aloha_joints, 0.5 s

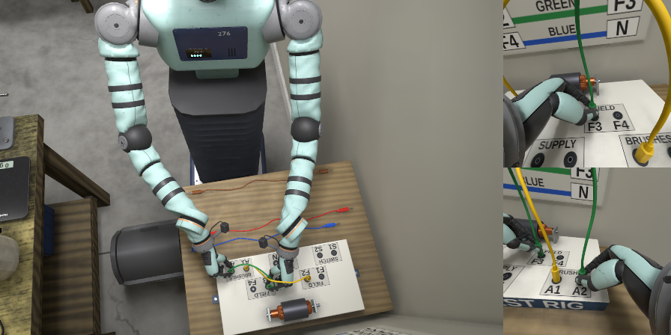R joints 49 10 -40 53 34 -40 82, 627 14 919, 15 60 -78, 97 -23 1, 0, tips 16 33 104, 13 50 106, 6 38 53. L joints 44 11 -14 51 27 -42 68, 677 130 926, 31 -55 -78, -89 -45 -5, 0, tips 16 -32 104, 14 -49 107, 6 -38 53. Torso joints 360. Base. Camera 715 54 2032, -35 4 -94, 6 100 2
[0.769, 0.192, -0.243, 0.894, 0.475, -0.727, 1.193, 0.00, 0.016, -0.032, 0.104, 0.014, -0.049, 0.107, 0.006, -0.038, 0.053, 0.863, 0.168, -0.702, 0.921, 0.586, -0.704, 1.432, 0.00, 0.016, 0.033, 0.104, 0.013, 0.050, 0.106, 0.006, 0.038, 0.053, 0.360, 0.000, 0.000, 0.000]

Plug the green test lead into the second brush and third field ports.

[0.773, 0.190, -0.244, 0.872, 0.477, -0.725, 1.188, 0.00, 0.016, -0.051, 0.096, 0.017, -0.026, 0.097, 0.006, -0.038, 0.054, 0.865, 0.165, -0.704, 0.907, 0.596, -0.708, 1.425, 0.00, 0.017, 0.052, 0.095, 0.017, 0.027, 0.096, 0.006, 0.038, 0.053, 0.359, 0.000, 0.000, 0.000]
